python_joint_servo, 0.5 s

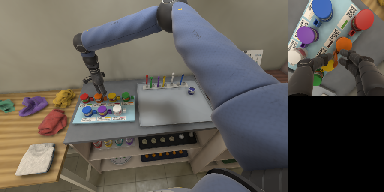R joints 100 7 -112 83 -70 12 145, 814 96 103, 1 0 -100, 93 36 0, 20, tips 0 -22 176, 15 20 178, -15 20 178. Torso joints 763. Base. Head -15 46. Camera 136 -24 719, 67 -18 -72, -26 -97 0
arm.servo_j([1.752, 0.123, -1.963, 1.452, -1.226, 0.209, 2.534])
arm.gripper.move(0.020)
arm.move_thumb(0.000, -0.022, 0.176)
arm.move_index(0.015, 0.020, 0.178)
arm.move_middle(-0.015, 0.020, 0.178)
torso.move(0.763)
base.move(0.000, 0.000, 0.000)
head.move(-0.265, 0.803)

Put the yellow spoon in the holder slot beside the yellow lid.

arm.servo_j([1.824, 0.136, -1.947, 1.477, -1.259, 0.269, 2.490])
arm.gripper.move(0.019)
arm.move_thumb(0.000, -0.021, 0.176)
